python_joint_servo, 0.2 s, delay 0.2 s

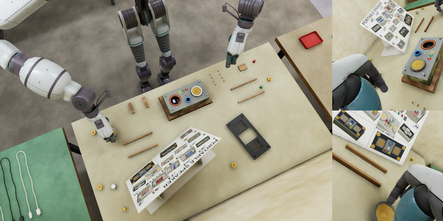R joints 27 80 -53 119 26 -43 64, 507 -423 31, 3 0 -100, 100 -1 3, 33, tips 22 20 153, 22 93 154, 9 54 86. L joints 22 72 -28 138 57 -60 21, 446 242 194, 0 0 -100, -81 59 0, 38, tips 22 -18 153, 22 -98 155, 9 -54 93. Torso joints 568. Base. Camera 861 -262 1185, -29 12 -95, 41 91 -1
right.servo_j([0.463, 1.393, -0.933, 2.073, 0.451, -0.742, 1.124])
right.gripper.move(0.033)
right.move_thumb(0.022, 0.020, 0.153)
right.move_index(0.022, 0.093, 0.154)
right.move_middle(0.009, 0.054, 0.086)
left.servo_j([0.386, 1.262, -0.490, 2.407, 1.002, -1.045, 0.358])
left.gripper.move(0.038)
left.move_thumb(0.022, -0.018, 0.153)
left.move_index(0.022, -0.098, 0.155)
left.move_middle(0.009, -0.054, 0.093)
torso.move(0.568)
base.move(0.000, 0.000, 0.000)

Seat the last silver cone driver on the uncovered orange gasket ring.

right.servo_j([0.467, 1.381, -0.928, 2.095, 0.449, -0.764, 1.122])
right.gripper.move(0.018)
right.move_thumb(0.022, 0.030, 0.152)
right.move_index(0.023, 0.083, 0.153)
right.move_middle(0.009, 0.054, 0.080)
left.servo_j([0.386, 1.263, -0.490, 2.407, 1.002, -1.044, 0.357])
left.move_index(0.022, -0.097, 0.155)
